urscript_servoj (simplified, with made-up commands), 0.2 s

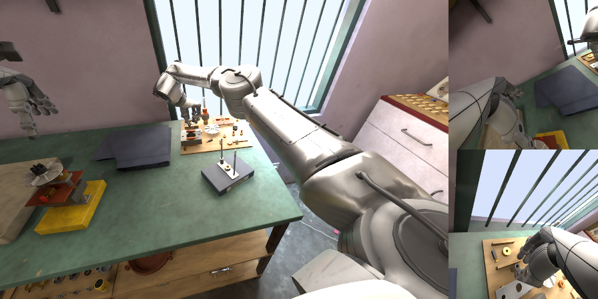R joints 93 29 -95 33 -107 81 -91, 839 -226 56, 0 -2 -100, 45 -89 2, 19, tips 16 33 134, 25 68 136, 7 68 136, -11 43 71. L joints 77 58 -44 115 67 -99 66, 659 191 275, 0 0 -100, -100 0 0, 104, tips 9 10 133, 25 -112 135, 6 -113 135, -11 -113 131. Torso joints 628. Base. Head -27 41. Camera 132 -38 495, 67 -35 -65, -46 -89 0
right: servoj([1.6206, 0.4992, -1.6529, 0.5802, -1.8719, 1.4202, -1.5844])
right: rq_move(209)
right: set_thumb([0.016, 0.033, 0.134])
right: set_index([0.025, 0.068, 0.136])
right: set_middle([0.007, 0.068, 0.136])
right: set_ring([-0.011, 0.043, 0.071])
left: servoj([1.3502, 1.0037, -0.7643, 2.0132, 1.1612, -1.7344, 1.1560])
left: rq_move(0)
left: set_thumb([0.009, 0.010, 0.133])
left: set_index([0.025, -0.112, 0.135])
left: set_middle([0.006, -0.113, 0.135])
left: set_ring([-0.011, -0.113, 0.131])
set_torso([0.628])
set_base([0.000, 0.000, 0.0000])
set_head([-0.4755, 0.7081])

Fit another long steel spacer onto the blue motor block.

right: servoj([1.6029, 0.4832, -1.6562, 0.5620, -1.8783, 1.4005, -1.5778])
left: servoj([1.3502, 1.0041, -0.7637, 2.0141, 1.1618, -1.7347, 1.1567])
